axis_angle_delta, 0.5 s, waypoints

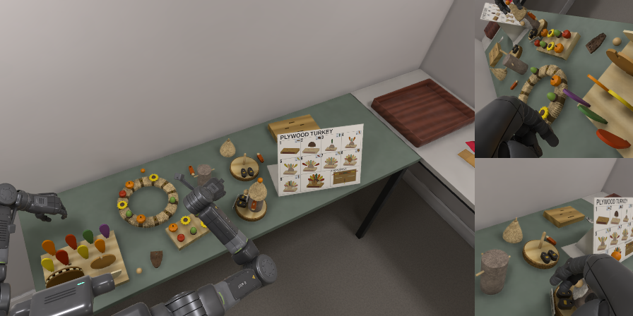R 439 -498 217, 36 0 -93, 33 -94 13, 78, tips 15 0 125, 23 93 125, 6 93 125, -10 40 66, -21 39 60. L 597 13 187, 17 -4 -98, 23 97 0, 18, tips 15 -24 124, 15 -70 125, 6 -44 74, -10 -40 66, -22 -39 60. Base. Camera -296 -112 1374, 54 -37 -75, -49 -87 7

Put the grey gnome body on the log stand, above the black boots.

right position: 11.7 -3.8 -4.0; rotation: 0.10 -0.41 -0.91 34.6; gripper: 7.7; thumb: 0.0 0.0 -0.1; index: 0.0 0.0 0.0; middle: 0.0 -0.1 0.0; ring: 0.0 0.0 0.1; little: 0.0 0.0 0.0
left position: 0.1 0.1 0.0; gripper: 1.7; thumb: 0.0 0.1 0.0; index: 0.0 0.1 0.0; middle: 0.0 0.0 0.0; ring: 0.0 0.0 -0.1; little: 0.0 0.0 0.0
base: 0.0 0.0 0.0
